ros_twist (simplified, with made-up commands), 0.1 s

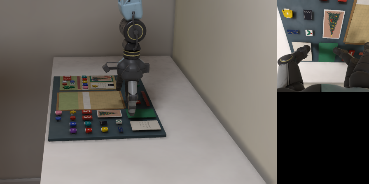R 653 -18 922, -1 2 -100, 13 99 2, 74, tips 0 -54 176, 30 125 156, 0 43 173, -30 124 157. Camera 249 -1532 1542, 26 90 -34, 96 -27 3

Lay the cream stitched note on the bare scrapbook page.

twist: {linear: {x: 0.041, y: -0.103, z: 0.005}, angular: {x: 0.00, y: 0.00, z: 0.00}}
gripper: {position: 0.066}
thumb: {thumb_x: 0.000, thumb_y: -0.015, thumb_z: 0.004}
index: {index_x: 0.000, index_y: 0.000, index_z: 0.000}
middle: {middle_x: 0.000, middle_y: -0.022, middle_z: -0.010}
ring: {ring_x: 0.000, ring_y: 0.000, ring_z: 0.000}
